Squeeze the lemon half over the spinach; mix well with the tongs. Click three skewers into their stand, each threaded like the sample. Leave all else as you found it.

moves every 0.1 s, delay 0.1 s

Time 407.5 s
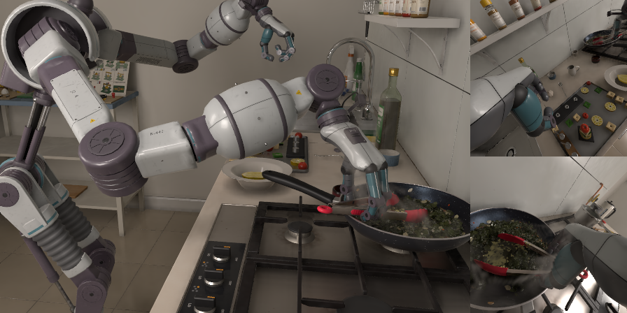C519 R566599458505600502538500408054t522518654i530594655m506590655e443573459 L540549653492599485410500545008t524462633i526422635m509446593e448553739

Rt501517498i500489499m500496499
Rt502532494i500480496m500492497
Rt503539490i500476494m500488496
Rt502527492i500481494m500492497
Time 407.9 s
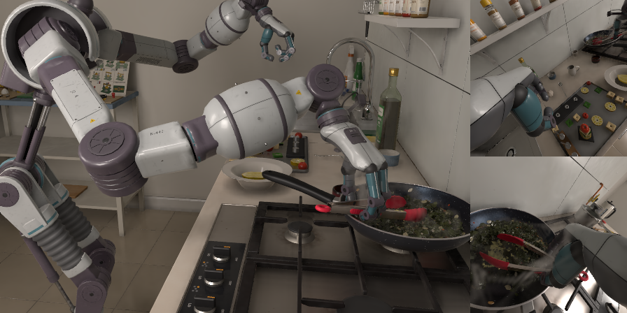C519 R566599458505600502538500408027t522536651i530583653m506584653e443573459 L540549653492599485410500545008t524462633i526422635m509446593e448553739

R500500500t502524492i500478493m500488497
Rt502517495i500482495m500490498
Rt501514497i499485497m500491499
Rt501516496m500493499
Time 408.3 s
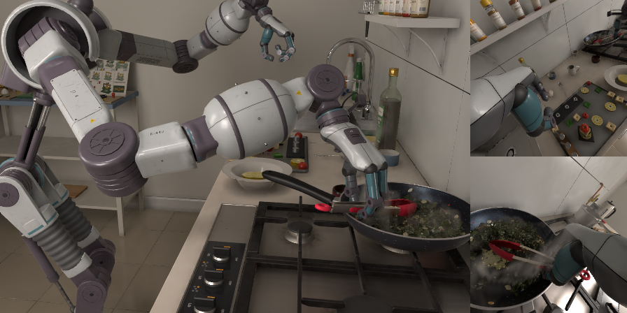C519 R566599458505600502538500408023t522537652i530581653m506580653e443573459 L540549653492599485410500545008t524462633i526422635m509446593e448553739

Rt501517495
Rt502523494i500484496m501491498
hold
hold
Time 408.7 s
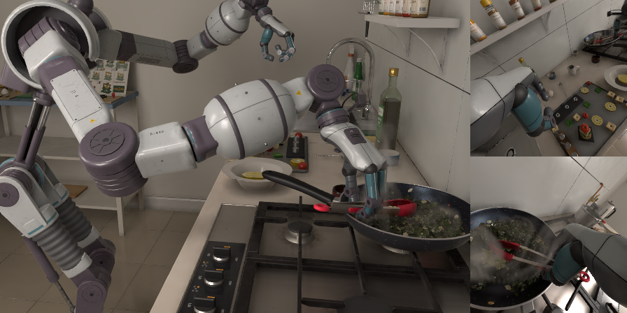C519 R566599458505600502538500408024t522535652i529579654m506579654e443573459 L540549653492599485410500545008t524462633i526422635m509446593e448553739

hold
Rt502523493m500491496
hold
hold
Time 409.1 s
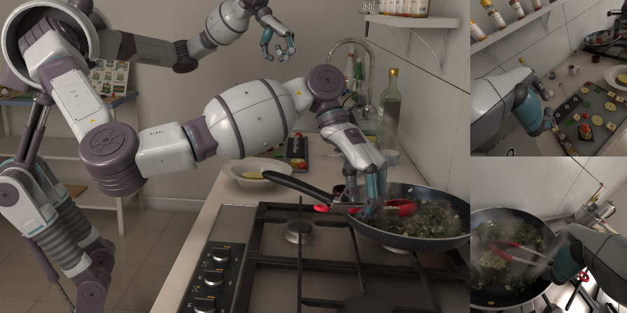C519 R566599458505600502538500408023t522535653i530579654m506578654e443573459 L540549653492599485410500545008t524462633i526422635m509446593e448553739

hold
hold
hold
hold
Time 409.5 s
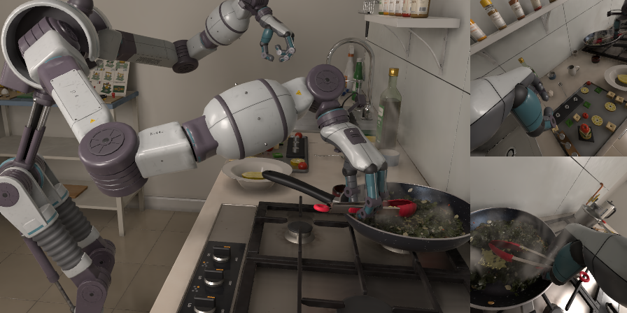C519 R566599458505600502538500408023t522535653i530579654m506578654e443573459 L540549653492599485410500545008t524462633i526422635m509446593e448553739

hold
hold
hold
hold
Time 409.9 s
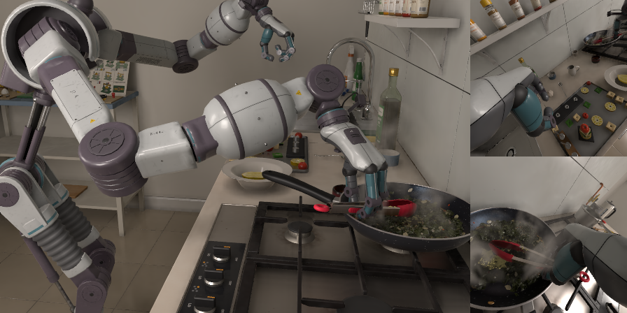C519 R566599458505600502539500408023t522535653i530579654m506578654e443573459 L540549653492599485410500545008t524462633i526422635m509446593e448553739

Rt501523493m501490496
hold
hold
hold
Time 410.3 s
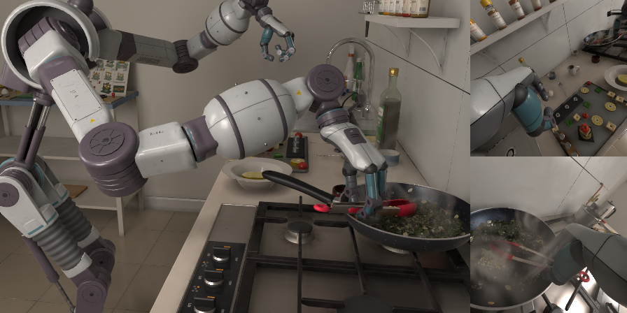C519 R566599458505600502538500408023t522535653i530579654m506578654e443573459 L540549653492599485410500545008t524462633i526422635m509446593e448553739

hold
hold
hold
hold
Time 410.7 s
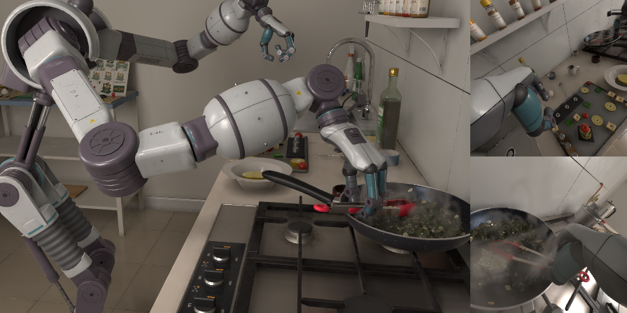C519 R566599458505600502538500408023t522535653i530579654m506578654e443573459 L540549653492599485410500545008t524462633i526422635m509446593e448553739

hold
hold
hold
hold
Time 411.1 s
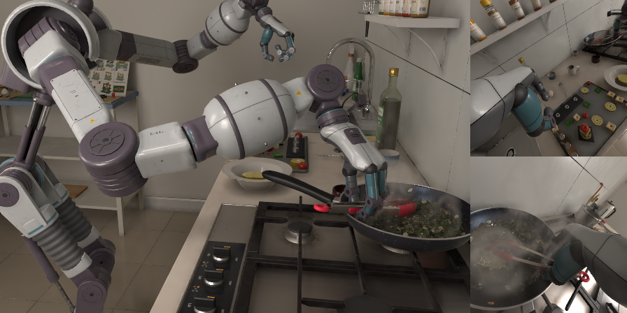C519 R566599458505600502538500408023t522535653i530579654m506578654e443573459 L540549653492599485410500545008t524462633i526422635m509446593e448553739

Rm500489495
hold
hold
hold
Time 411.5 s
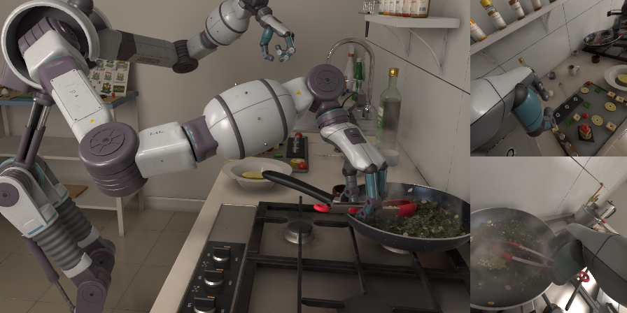C519 R566599458505600502538500408023t522535653i530579654m506578654e443573459 L540549653492599485410500545008t524462633i526422635m509446593e448553739

hold
hold
hold
hold
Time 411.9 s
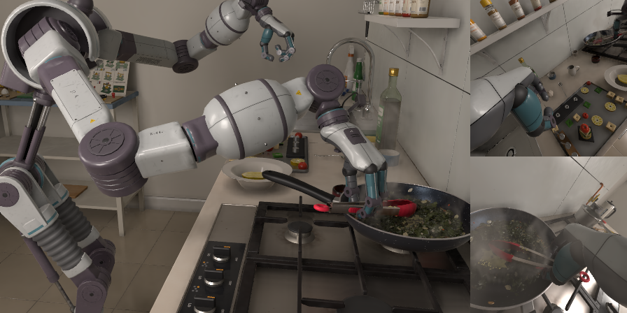C519 R566599458505600502539500408023t522535653i530579654m506578654e443573459 L540549653492599485410500545008t524462633i526422635m509446593e448553739

hold
hold
hold
hold
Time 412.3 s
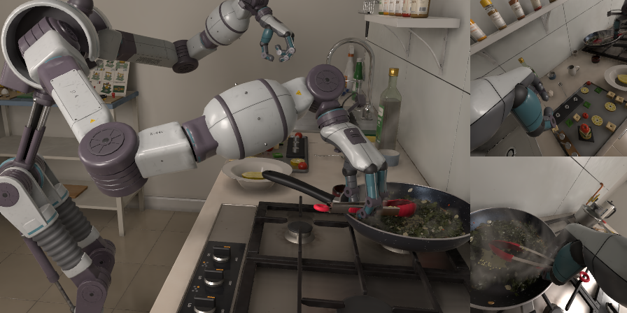C519 R566599458505600502539500408023t522535653i530579654m506578654e443573459 L540549653492599485410500545008t524462633i526422635m509446593e448553739

hold
hold
hold
hold
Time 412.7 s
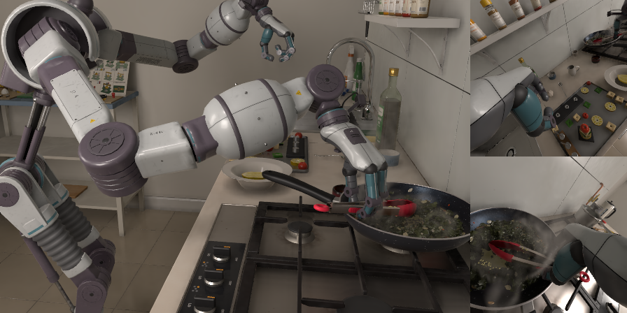C519 R566599458505600502539500408023t522535653i530579654m506578654e443573459 L540549653492599485410500545008t524462633i526422635m509446593e448553739

hold
Rt501522493m501488494
hold
hold
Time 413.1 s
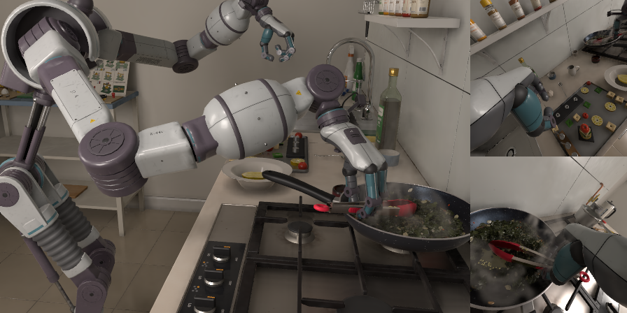C519 R566599458505600502539500408023t522534653i530578654m506578654e443573459 L540549653492599485410500545008t524462633i526422635m509446593e448553739

hold
hold
hold
hold
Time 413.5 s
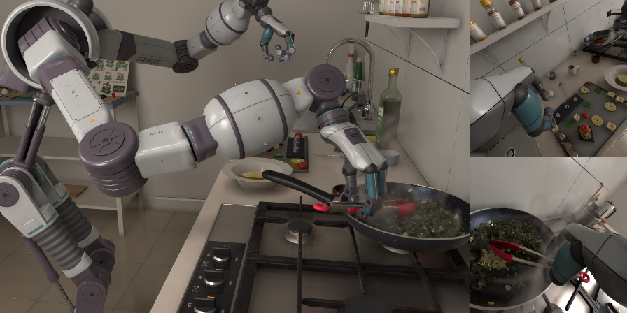C519 R566599458505600502538500408023t522534653i530578654m507577653e443573459 L540549653492599485410500545008t524462633i526422635m509446593e448553739

hold
hold
hold
hold
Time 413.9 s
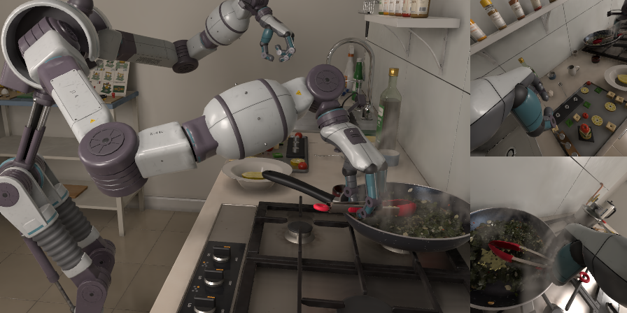C519 R566599458505600502538500408023t522534653i530578654m507577653e443573459 L540549653492599485410500545008t524462633i526422635m509446593e448553739

hold
hold
hold
hold
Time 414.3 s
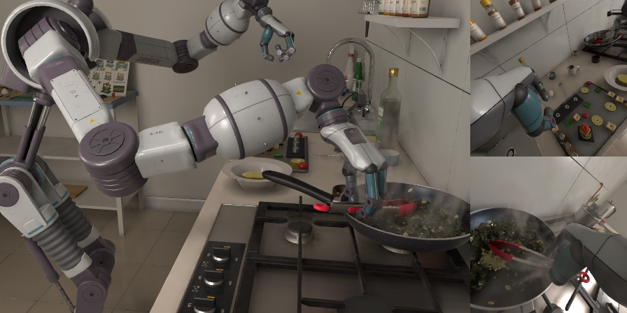C519 R566599458505600502538500408023t522534653i530578654m507577653e443573459 L540549653492599485410500545008t524462633i526422635m509446593e448553739

hold
hold
hold
hold
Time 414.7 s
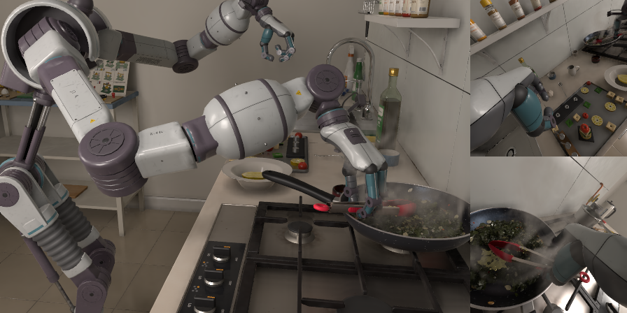C519 R566599458505600502538500408023t522534653i530578654m507577653e443573459 L540549653492599485410500545008t524462633i526422635m509446593e448553739

Ri500487496
hold
hold
hold
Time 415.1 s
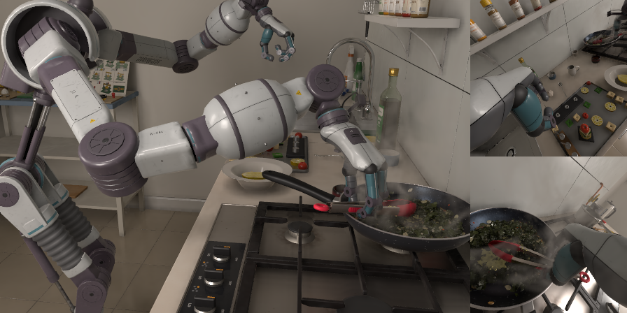C519 R566599458505600502538500408023t522534653i530578654m507577653e443573459 L540549653492599485410500545008t524462633i526422635m509446593e448553739

hold
hold
hold
hold
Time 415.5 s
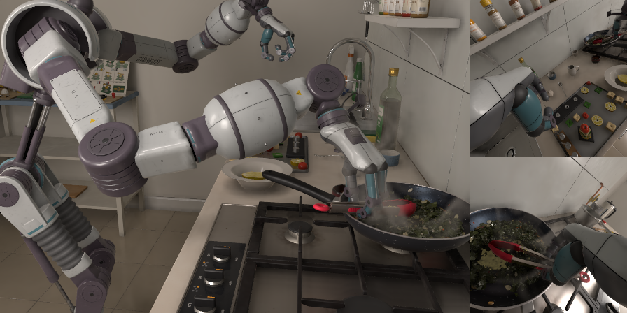C519 R566599458505600502538500408023t522534653i530578654m507577653e443573459 L540549653492599485410500545008t524462633i526422635m509446593e448553739

hold
hold
hold
hold
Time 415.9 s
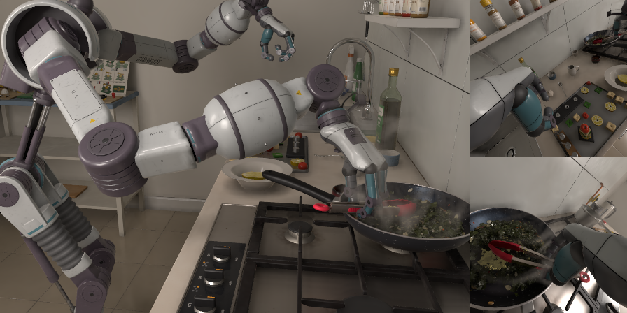C519 R566599458505600502538500408023t522534653i530578654m507577653e443573459 L540549653492599485410500545008t524462633i526422635m509446593e448553739

hold
hold
hold
hold
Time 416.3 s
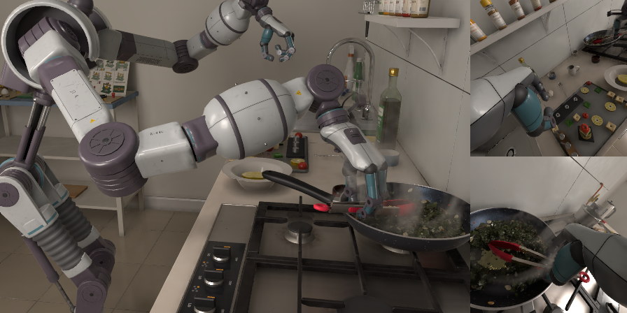C519 R566599458505600502538500408023t522534653i530578654m507577653e443573459 L540549653492599485410500545008t524462633i526422635m509446593e448553739

hold
hold
hold
hold
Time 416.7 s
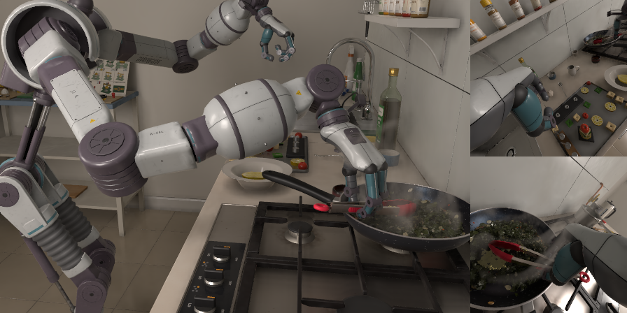C519 R566599458505600502538500408023t522534653i530578654m507577653e443573459 L540549653492599485410500545008t524462633i526422635m509446593e448553739

hold
hold
hold
R508490497497493503500
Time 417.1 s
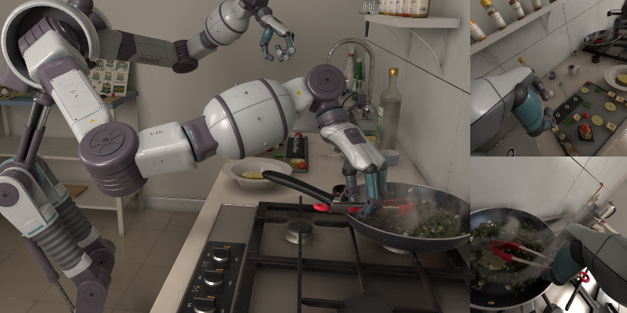C519 R566599458505600502538500408023t522534653i530578654m507577653e443573459 L540549653492599485410500545008t524462633i526422635m509446593e448553739

R515480493494487506500
R520476492493484507500t502525493i499486496m500487494
R521480494492484507500t503529491i499484494m500486493
R521481496492484506500t503532489i499481493m500485493
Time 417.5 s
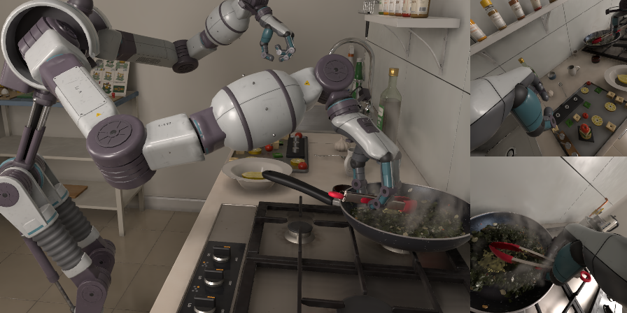C519 R572591455497600494555497416023t522534653i530578654m506577653e450567461 L540549653492599485410500545008t524462633i526422635m509446593e448553739

R522482497493484506500t503534488i500480493
R523483497493484506500
R524485499492484506500
R525487501492484506500
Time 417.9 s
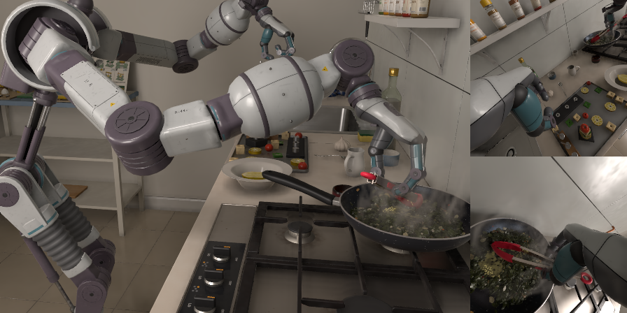C519 R580585453490598483571495430023t523534653i530578654m506576652e456563464 L540549653492599485410500545008t524462633i526422635m509446593e448553739

R525489503492484506500
R526490504493483506500
R526492505493483506500
R527494507492484506500
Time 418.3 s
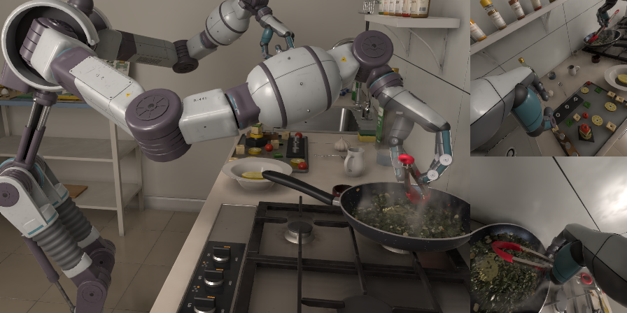C519 R592579453485594468588498452023t523534653i530578654m506576652e467557472 L540549653492599485410500545008t524462633i526422635m509446593e448553739

R524498508492485505500e517489514
R513507505495490503500
R497515498497496501500
R480513490496500501500t501534488
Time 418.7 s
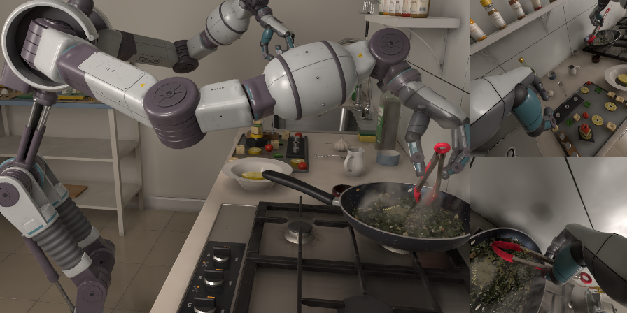C519 R599580455485589457595501468023t523534653i530578654m506576652e470555475 L540549653492599485410500545008t524462633i526422635m509446593e448553739

R468504483494500501500
R462497481494500502500
R460496481493500503500
R462495482493501503500
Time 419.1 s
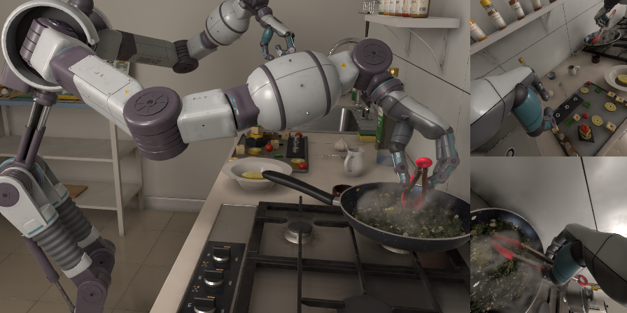C519 R588581449484586451595499469022t523534653i530578654m506575652e461558466 L540549653492599485410500545008t524462633i526422635m509446593e448553739

R464494483493501504500e471492474
R468484485494501503500
R472474487495500503500
R475475489496500503500
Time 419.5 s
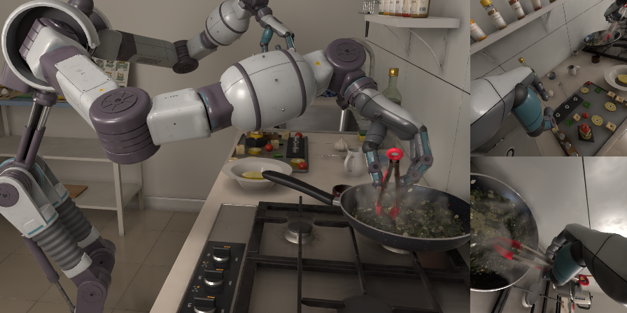C519 R572576441482579442595499469022t523534653i530578654m506575652e447553454 L540549653492598485410500545008t524462633i526422635m509446593e448553739

R476484489496501502500
R477496490496501502500
R481505491496501502500t499534488
R492515495
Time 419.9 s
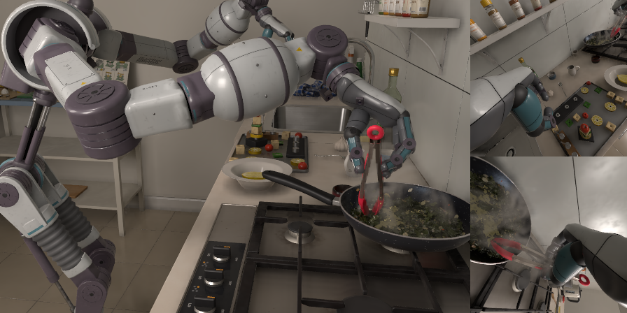C519 R563570437480575437595499469022t523534653i530578654m506575652e441551449 L540549653492598484410500545008t524462633i526422635m509446593e448553739

R506520498500500501500
R525517499502500500500
R540511499503500500500t499531490i500482494
R548505499503500499500t499525492i500487495m501488494e538505528
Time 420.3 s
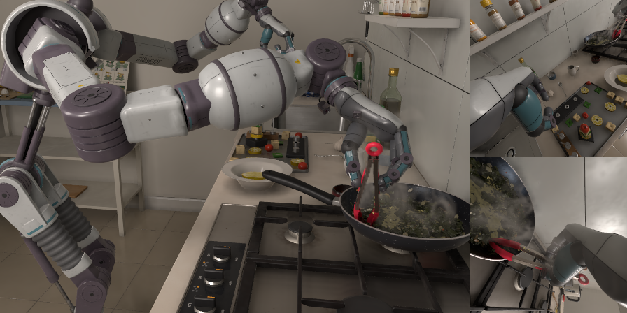C519 R567577435479575438595500468023t521534653i530577654m506576652e446554453 L540548653492599485410500545008t524462633i526422635m509446593e448553739

R549502499503500498500t501529491i499485495m501487494
R548501499503500497500t503533489i499484494m501485493
R545500500503499498500t503535488i499483494
R540488499502499498500
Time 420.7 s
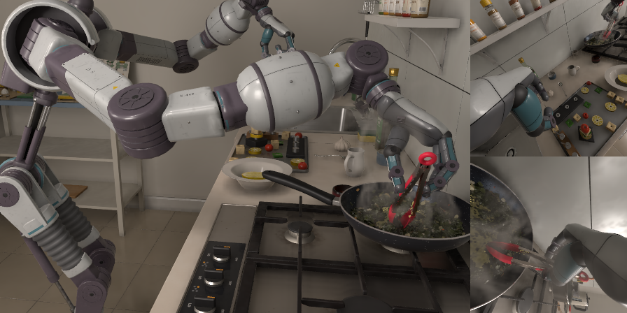C519 R587579435479579442595501467023t520533653i530576654m506576652e464554468 L540549653492599485410500545008t524462633i526422635m509446593e448553739

R534477499501499497500
R530478499501499497500t503535488
R529487499501499498500
R529499499501500498500
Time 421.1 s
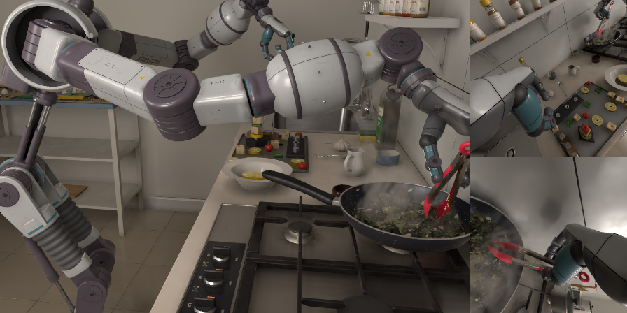C519 R601573435481581445595501468023t520533653i529577654m506576652e477546480 L540549653492599485410500545008t524462633i526422635m509446593e448553739

R526507499501500498500
R513516501
R497519504t504536486i500480492m500491497
R481519509
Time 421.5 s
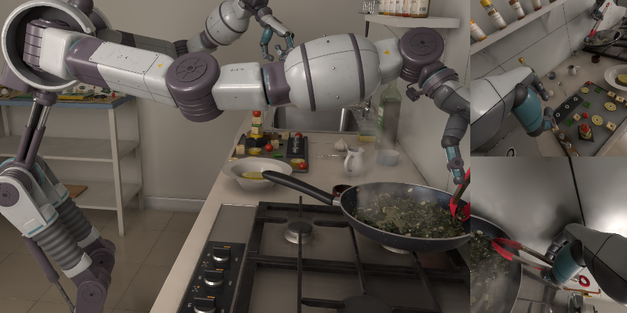C519 R608575435482582446595500467022t523533653i529577654m506574652e482544487 L540549653492599485411500545008t524462633i526422635m509446593e448553739

R467509514501499500500e465525460
R457503518502500500500e459520457
R453500520t501533488i500477491m501489496
R453500521502500501500
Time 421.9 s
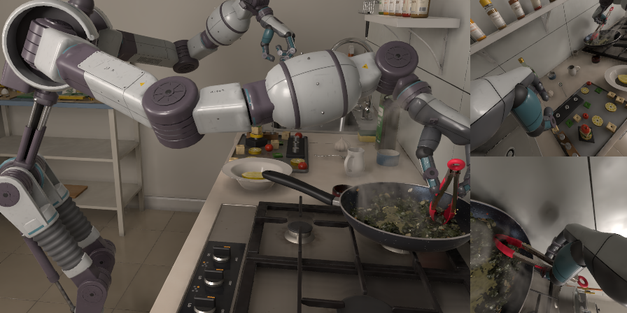C519 R594580441483583446595499468022t524535653i529579654m505576653e464556469 L540549653492599485410500545008t524462633i526422635m509446593e448553739

R458501520
R473501512502501501500
R489501504
hold
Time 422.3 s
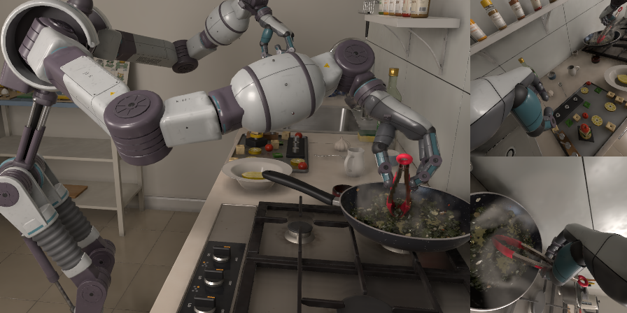C519 R580581448484584448595499469022t524535653i529579654m506576653e455558461 L540549653492598485410500545008t524462633i526422635m509446593e448553739

hold
hold
R498497501t500533488m501488495
R488487505
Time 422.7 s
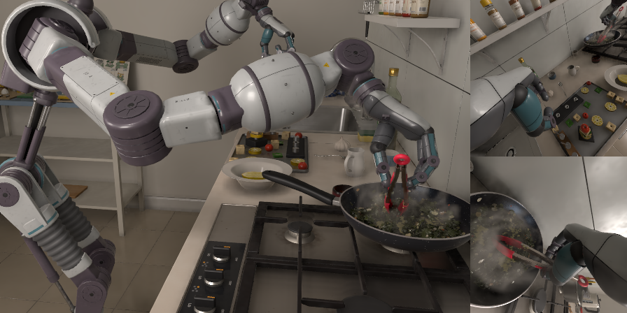C519 R580581448483584448595500468022t524535653i529579654m506576653e455558461 L540549653492599485410500545008t524462633i526422635m509446593e448553739

R478478510501500500500
R472479513
R471488513
R473500513502500500500
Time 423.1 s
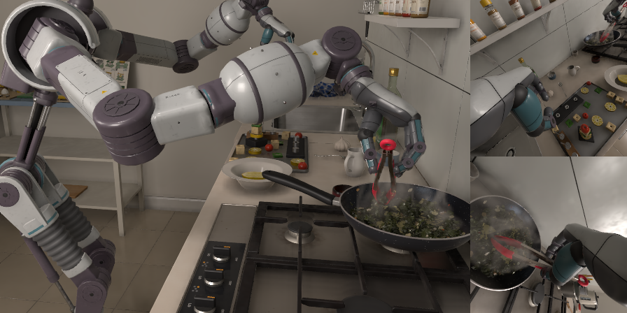C519 R571574452483584449595499468022t524534653i530578654m506576653e448556455 L540549653492599485410500545008t524462633i526422635m509446593e448553739

R477509511e482497487
R489517504
R502519495499501501500
R515514483497500502500
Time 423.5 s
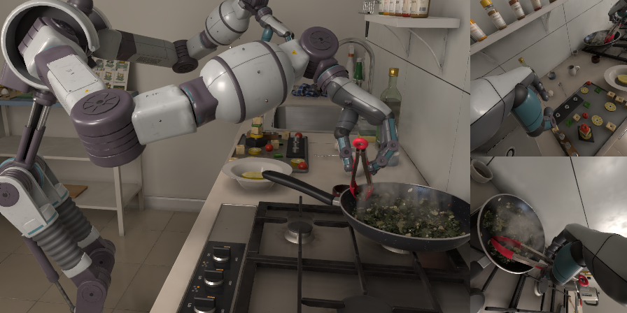C519 R564578455484585450595499468022t524534653i530578654m506576653e443556452 L540548653492599485410500545008t524462633i526422635m509446593e448553739

R525505474496500502500
R529498468495500502500t499533488m500487494
R529496466494500502500
R529495466493500501500
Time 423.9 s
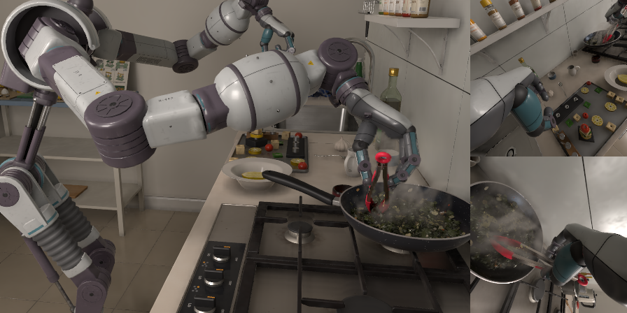C519 R574580444480581445595501468022t523534653i530578654m506576653e452557458 L540549653492599485410500545008t524462633i526422635m509446593e448553739

R528493468494500501500
R525484472494499501500
R521474476495499500500
R519475479495499500500
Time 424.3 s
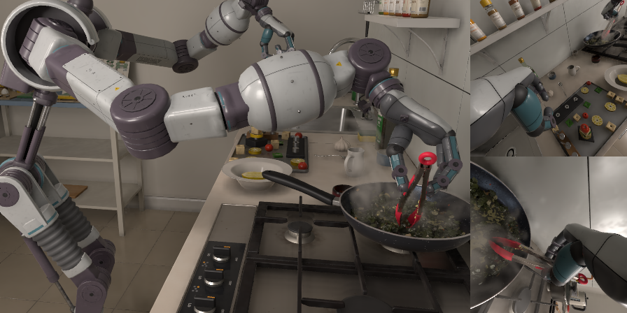C519 R585575431478576439595502468022t522534653i530578654m506576653e462553465 L540549653492599485410500545008t524462633i526422635m509446593e448553739

R517484480495500500500
R517496481495500500500e514490511
R515505483496499500500
R509515491498499500500
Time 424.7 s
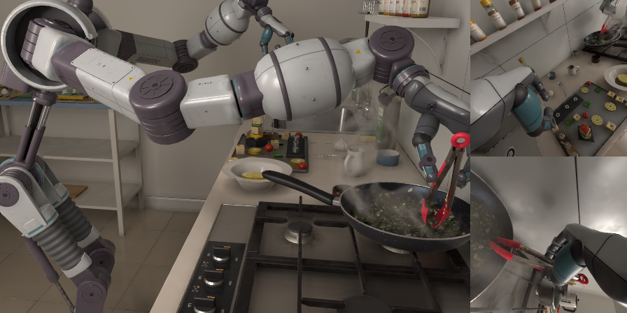C519 R592570422477572435594501467022t522534653i530578654m506576653e469548471 L540549653492599485410500545008t524462633i526422635m509446593e448553739

R502519503501499499500
R497518519504499498500
R493511531506500497500
R493507538508500497500
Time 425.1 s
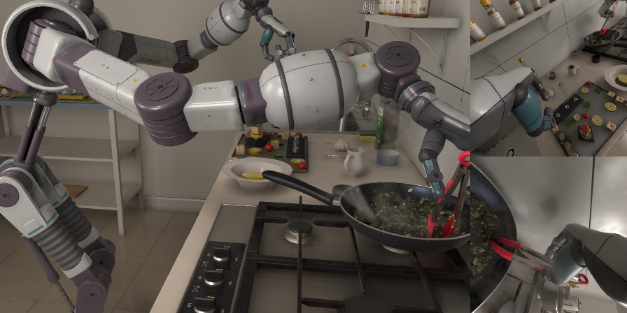C519 R593577424478574436595501468022t522534653i529578654m506576653e468551471 L540549653492599485410500545008t524462633i526422635m509446593e448553739

R493507538509500497500
R494507537509500497500
R494504536509500498500
R494492532508500498500e498500498
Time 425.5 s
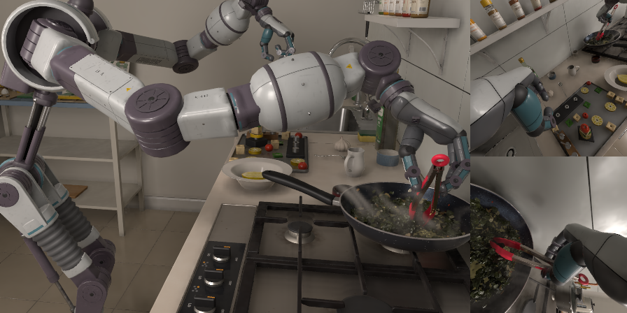C519 R590580442483582446595499469022t522534653i529578654m506576653e463558468 L540549653492598485410500545008t524462633i526422635m509446593e448553739

R495482527507501498500t501533489i500478492m501486494e500495499
R496482525507501498500
R496493525507500499500
R497504524506500499500
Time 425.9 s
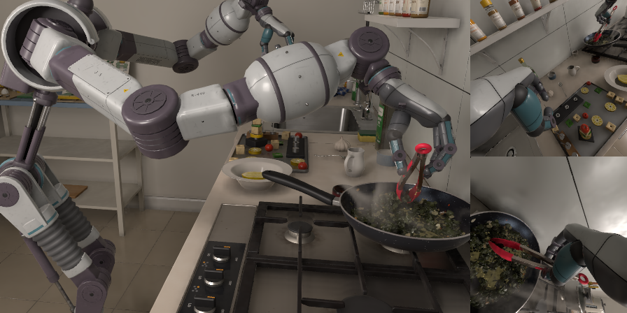C519 R588575454485588454595499468023t522533653i530577654m506576653e463557468 L540549653492599485410500545008t524462633i526422635m509446593e448553739

R499512519505500499500
R498517509502500500500
R496518497499500501500
R490510483496500502500t502534487i499480492m501486493
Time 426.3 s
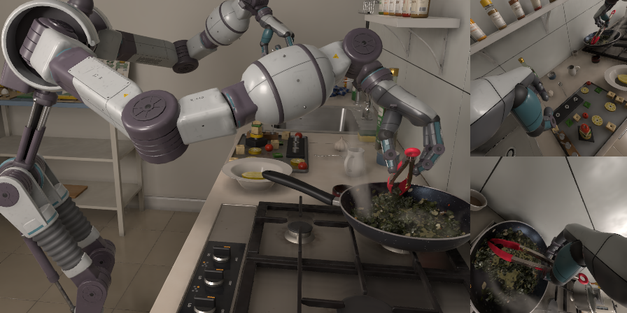C519 R587581461486590458595500469023t522533653i530577654m506576653e461560468 L540549653492599485410500545008t524462633i526422635m509446593e448553739

R485501473493500502500
R481496467491500503500
R481494466490500503500t502528491i499484494m500488494
R482492467490501503500t501523494i499487496m500490496e484490484
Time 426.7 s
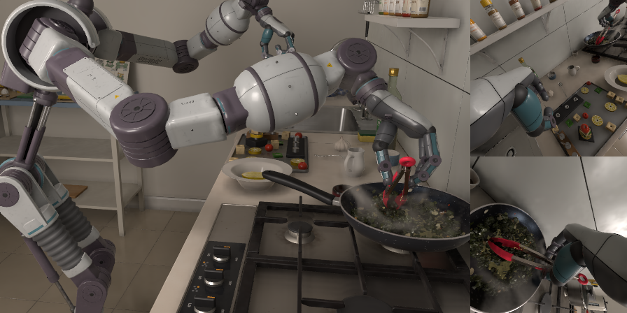C519 R581581449483584449595500469023t522533653i530577654m507575653e455559461 L540549653492599485410500545008t524462633i526422635m509446593e448553739

R483492470491501504500e486489486
R485482474493500504500t501524493
R487473478494500503500t501526492i500486495m500489495
R489474480494500502500t502530491i500484494m500488495
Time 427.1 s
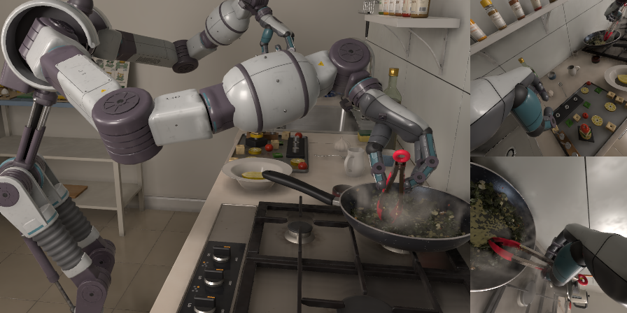C519 R574577437480578440595501468023t522533653i529577654m507575653e451555457 L540549653492599485410500545008t524462633i526422635m509446593e448553739

R489484481494500502500t502533489i500481493m500487494
R489496482494500502500t502535488i500480492
R490506484495500502500
R497515491m501487494
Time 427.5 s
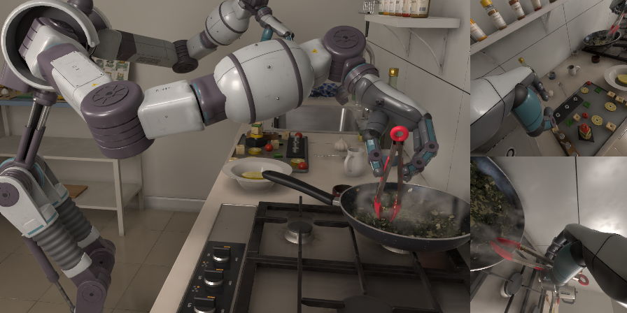C519 R569569428477571433595500468022t522533653i529577654m506575653e446552453 L540549653492599485410500545008t524462633i526422635m509446593e448553739

R506519501500500500500
R520517510503500498500
R529511514506500498500
R522506511
